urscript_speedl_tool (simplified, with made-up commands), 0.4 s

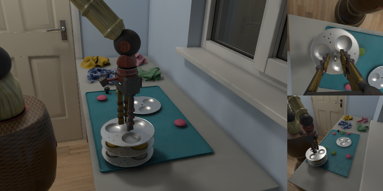R -45 464 755, 0 100 1, -48 -1 88, 36. Base. Camera 617, 1 43 90, 100 -3 0

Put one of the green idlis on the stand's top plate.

speedl(in_tool([-0.014, 0.004, -0.065, 0.00, 0.00, 0.00]), a=5)
rq_move(186)
set_base([0.000, 0.000, 0.000])
